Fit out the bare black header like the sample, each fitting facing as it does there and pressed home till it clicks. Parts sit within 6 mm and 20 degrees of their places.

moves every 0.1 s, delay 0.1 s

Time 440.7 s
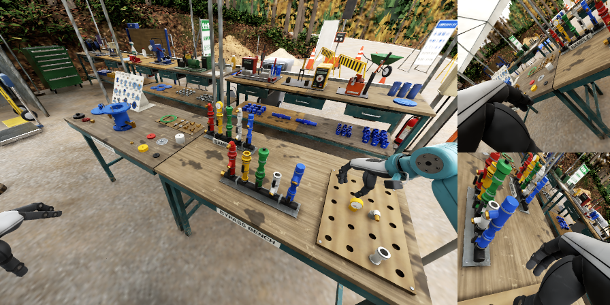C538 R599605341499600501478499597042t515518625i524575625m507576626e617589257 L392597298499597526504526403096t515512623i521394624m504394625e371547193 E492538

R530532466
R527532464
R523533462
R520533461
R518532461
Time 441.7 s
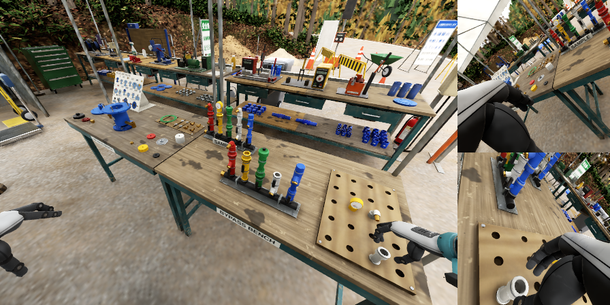C538 R619633308500600501478499597042t515518625i524575625m507576626e606598219 L392597298499597526504526403096t515512623i521394624m504394625e371547194 E492538

hold
R499507500
R499514500
R499515500
R499512500t500504500i500497500m499497500
R500509500t500506500i500495500m499494500
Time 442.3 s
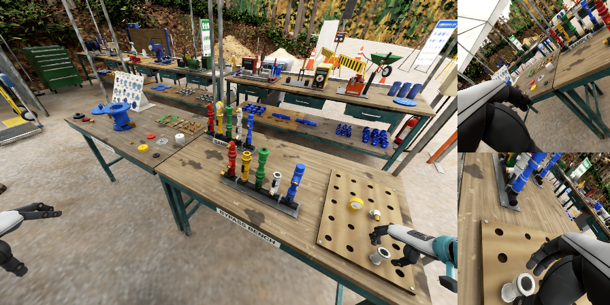C538 R619637308500600500478500597042t515518625i524575625m507576626e605599218 L392597298499597526504526403096t515512623i521394624m504394625e371547193 E492538

R500507500t500506500
Rt500506500i500495500m500495500
Rt500505500i500495500m500495500
R500500500t500505500i500495500m500495500
Rt500500499i499495500m500500499
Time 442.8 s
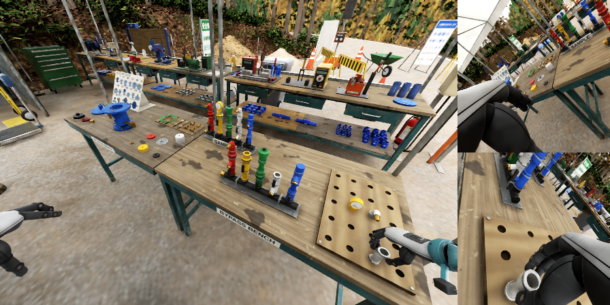C538 R619640308500600500478500597028t515525625i524568625m506569626e604600218 L392597298499597526504526403096t515512623i521394624m504394625e371547193 E492538

Rt500506499i499498500m500498499
Rt501511497i499497499m500496498
Rt501514497i499496499m500494499
Rt501510498i499496499m500495499
hold
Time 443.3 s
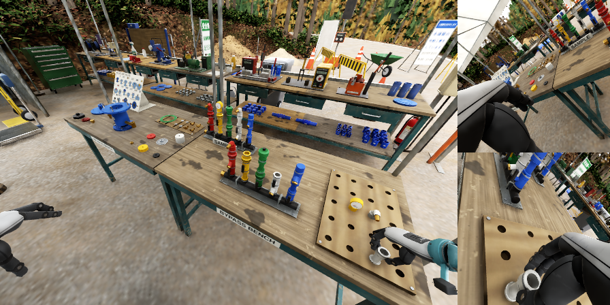C538 R619640308500600500478500597026t515527624i524567626m506568625e604600218 L392597298499597526504526403096t515512623i521394624m504394625e371547193 E492538

R500492500m500495498
R499477501
R492465505i500495498e508495506
R482460510t500510497e509496512
R472460515m500495498
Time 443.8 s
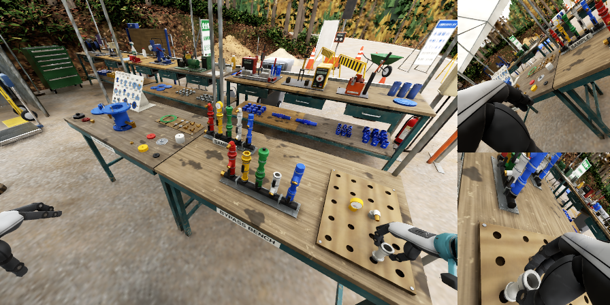C538 R617632309500600500478500597026t515527625i524567626m506567625e606598219 L392597298499597526504526403096t515512623i521394624m504394625e371547193 E492538

R467462518t501512497m500494498
R464465521t501513497i499495499
R463467522
R463469522
R462470523i499494499m500493498
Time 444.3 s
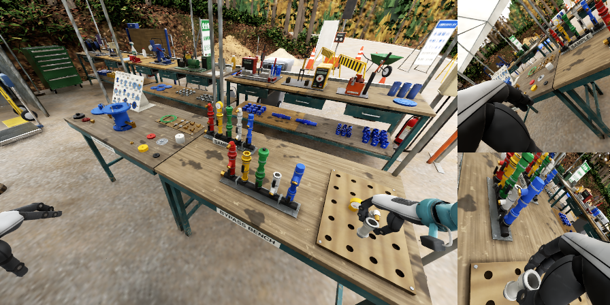C538 R600613318500600500478500597025t515527624i524567625m506567625e612596232 L392597298499597526504526403096t515512623i521394624m504394625e371547194 E492538

R461471524
R461473525
R461474526e502486551
R461475527e495487554
R461476528e487489554
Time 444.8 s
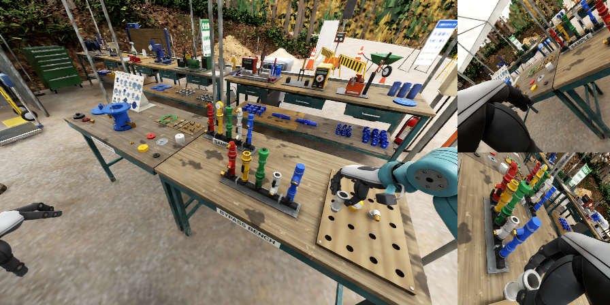C538 R580598331500600500478500598025t515527624i524567625m506567625e617589256 L392597298499597526504526403096t515512623i521394624m504394625e371547194 E492538

R461478529
R460480531
R460483533
R462487536
R464492539
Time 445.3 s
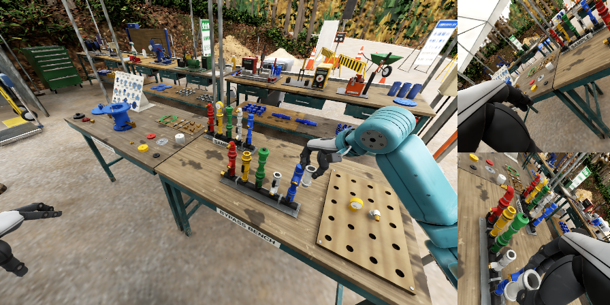C538 R560587347500600499478501598025t515527624i524567625m506567625e606584284 L392597298499597526504526403096t515512623i521394624m504394625e371547194 E492538

R471503541
R481517542
R492526537
R502528527
R506522516
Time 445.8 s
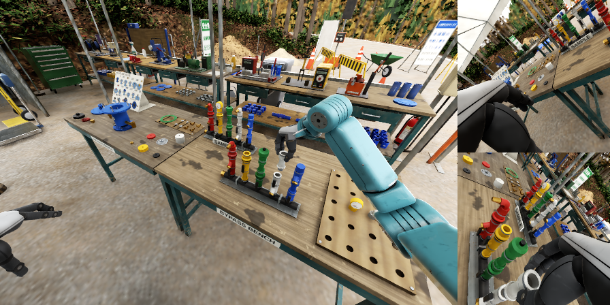C538 R547591367500600499478501598025t515527624i524567625m506567625e591581297 L392598298499597526504526403096t515512623i521394624m504394625e371547193 E492538

R505512506
hold
hold
R501500500
hold
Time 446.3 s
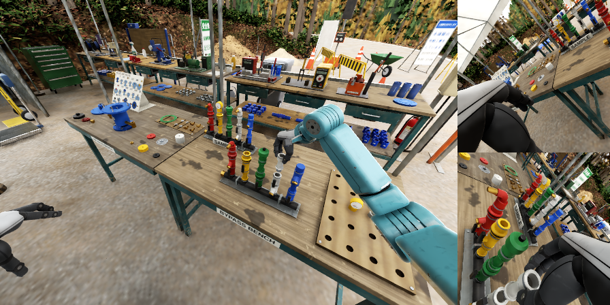C538 R548597371500600500478500597025t515527624i524567625m506567625e591583296 L392597298499597526504526403096t515512623i521394624m504394625e371547193 E492538

hold
R500506499
R499511499
R499513499
R500511500
R500510500
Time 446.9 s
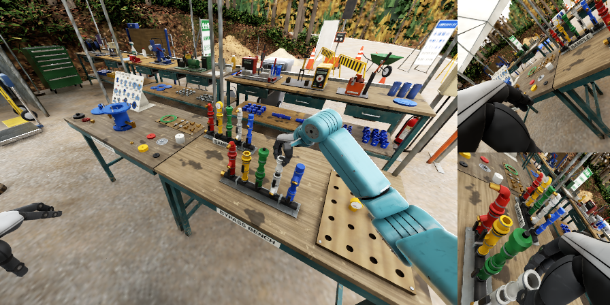C538 R548600371500600500478500597025t515527624i524567625m506567625e591585294 L392597298499597526504526403096t515512623i521394624m504394625e371547193 E492538

R500508500
R500505500
hold
hold
R500503500t501509498i499495499m500495498
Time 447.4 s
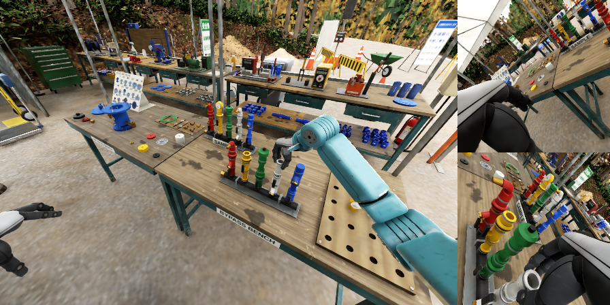C538 R548604371500600500478500597025t515527624i524567625m506567625e591586293 L392597298499597526504526403096t515512623i521394624m504394625e371547193 E492538

R500506500t500503500i500498500m500498500
Rt500499500i500501500m500501500
Rt500499500i500502500
R500499500t500499500i500502500m500502500
R500496500t500498500i500503500m500503500
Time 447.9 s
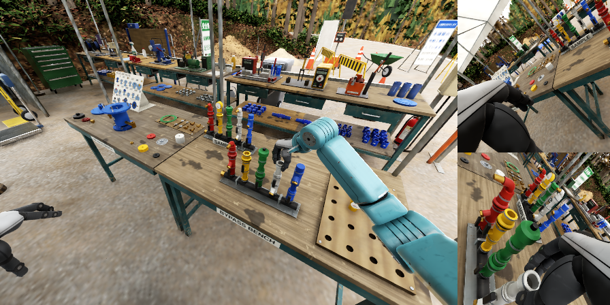C538 R548605371500600500478500597028t515525625i524568626m506569626e591587293 L392597298499597526504526403096t515512623i521394624m504394625e371547194 E492538

R500487500t500495500i500505500m500505500
R500480498t500496500i500504500
R503486489m500502500
R505495481
R504506484
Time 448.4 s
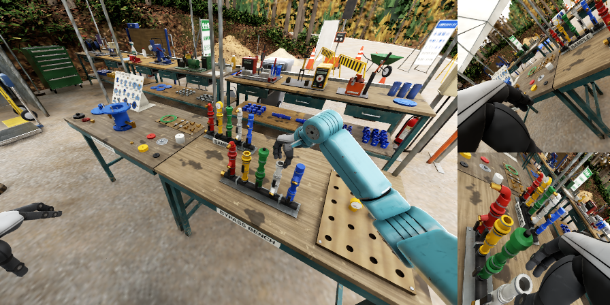C538 R549599369500600500478500597038t515521625i524573626m506574626e592585293 L392598298499597526504526403096t515512623i521394624m504394625e371547193 E492538

R502512493
R501513498
R501516498
R502519497
R502521497i499501500
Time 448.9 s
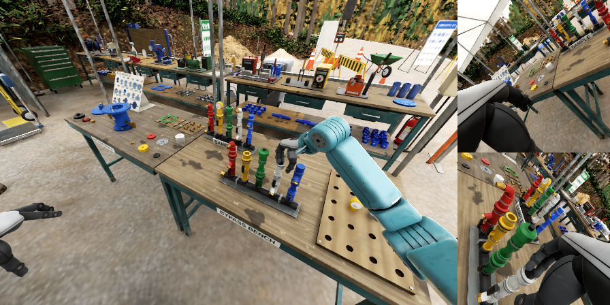C538 R550601366499600503478497597037t515521625i524573625m506573625e595587290 L392598298499597526504526403096t515512623i521394624m504394625e371547194 E492538

hold
hold
hold
R501507499i499500501
R501493501
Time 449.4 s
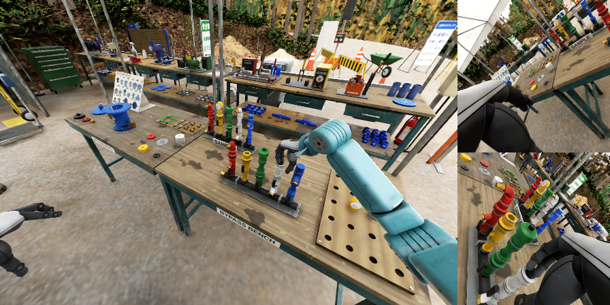C538 R550601366498600505478495597038t515521625i524573625m506573624e596588289 L392598298499597526504526403096t515512623i521394624m504394625e371547194 E492538

R505476502496502499500
R512462500498503500500i500499500
R529469496499506499500
R545486494499509499500t500501500i501499500m500499500
R553504494499512500500
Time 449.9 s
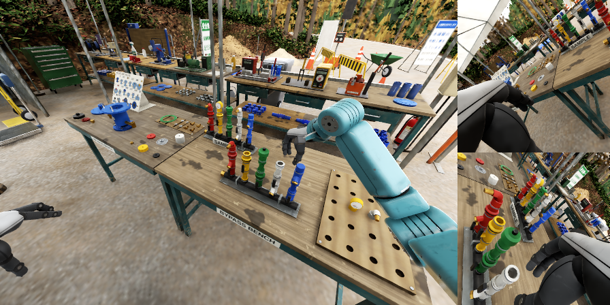C538 R556590365500600500482500598038t515521625i523573626m506574626e597582293 L392597298499597526504526403096t515512623i521394624m504394625e371547194 E492538

R553516494500514500500
R551523494500515500500
R549527494500515500500
R548530494500516500500
R548532495500516499500
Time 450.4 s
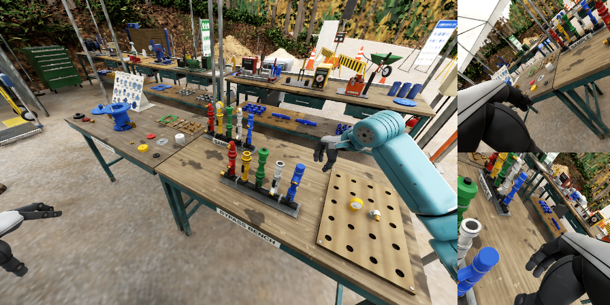C538 R583598362499600500507500600036t515521625i524573626m506573626e610583279 L392597298499597526504526403096t515512623i521394624m504394625e371547193 E492538

R547533495500516499500
R546533495500516499500
R545534494500515500500
R544535494500515500500
R544536495500513499500
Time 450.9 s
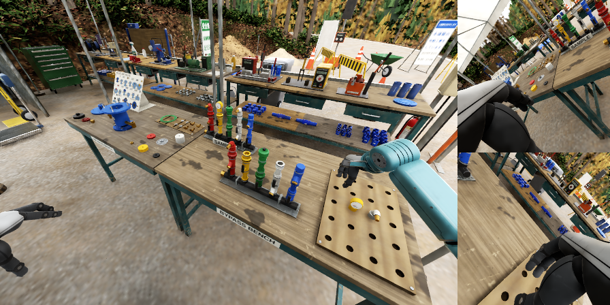C538 R607615359499600500535500594036t515521625i524573626m506573626e615586267 L392597298499597526504526403096t515512623i521394624m504394625e371547193 E492538

R542536495500512499500
R537532495500509499500
R529525496500506500500
R516515498500503500500
hold
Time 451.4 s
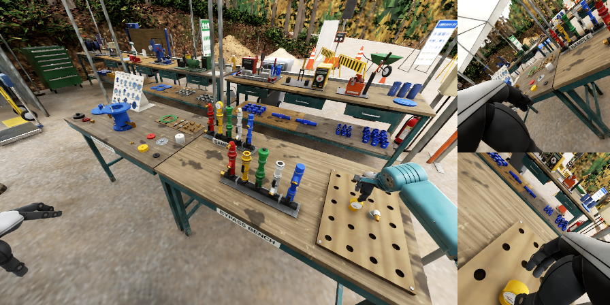C538 R628632356499600500552501585036t515521625i524573626m506573626e615589263 L392597298499597526504526403096t515512623i521394624m504394625e371547193 E492538

hold
R500499500
hold
hold
R499510500
R499519499
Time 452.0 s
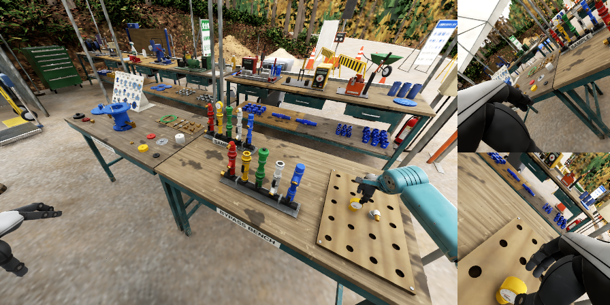C538 R629633356499600500553501585036t515521625i524573626m506573626e615589262 L392597298499597526504526403096t515512623i521394624m504394625e371547193 E492538

R499521499
R499517499t500503500i500496500m500497500
R499513500t500505500i500494500m500494500
R500509500t500505500i500494500
R500505500t500505500i500494500m500494500
